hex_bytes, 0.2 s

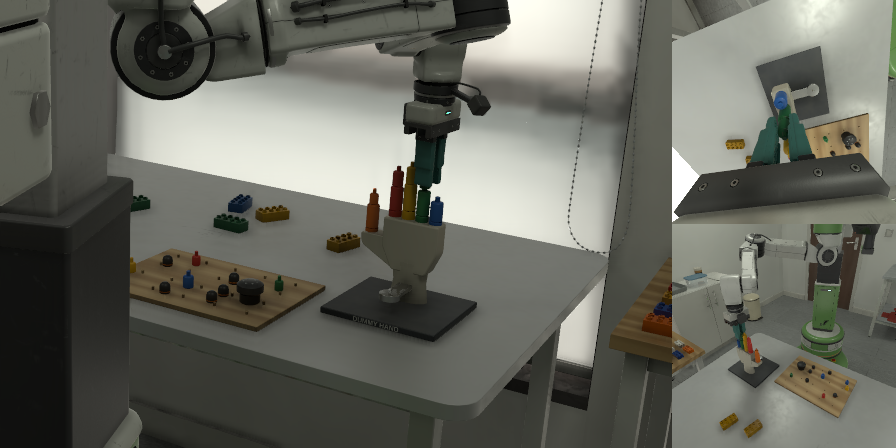R 174 426 1671, 0 100 1, -56 1 -83, 17. Base. Camera 651, 2 29 96, 100 -6 0

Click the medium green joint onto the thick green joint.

7FE80586580481283AFEB800800800
